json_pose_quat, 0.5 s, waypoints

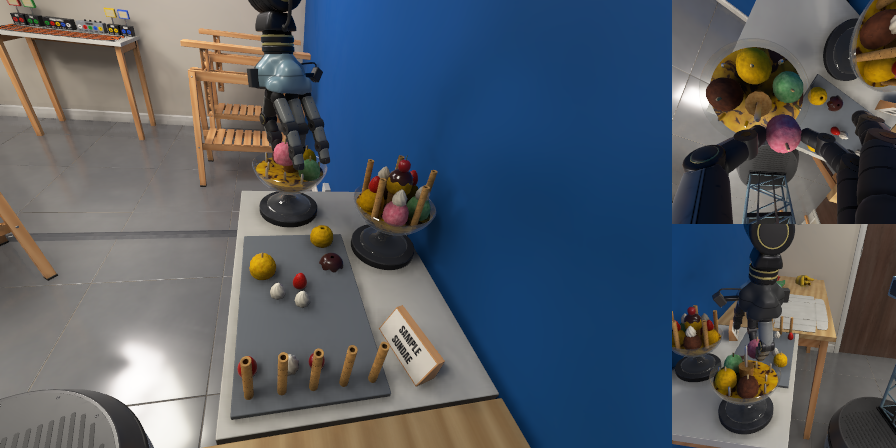R 728 174 196, 4 -17 -99, 20 -96 17, 42, tips 0 -34 175, 30 97 176, 0 31 178, -30 95 176. Camera 508 -415 462, 44 68 -59, 88 -46 12
{"arm": {"position": [0.728, 0.174, 0.196], "rotation": [0.085, 0.991, 0.103, 0.013], "gripper": 0.042, "thumb": [0.000, -0.034, 0.175], "index": [0.030, 0.097, 0.176], "middle": [0.000, 0.031, 0.178], "ring": [-0.030, 0.095, 0.176]}}

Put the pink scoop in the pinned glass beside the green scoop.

{"arm": {"position": [0.727, 0.172, 0.157], "rotation": [0.085, 0.991, 0.104, 0.014], "gripper": 0.027, "thumb": [0.000, -0.019, 0.171], "middle": [0.000, 0.008, 0.171]}}
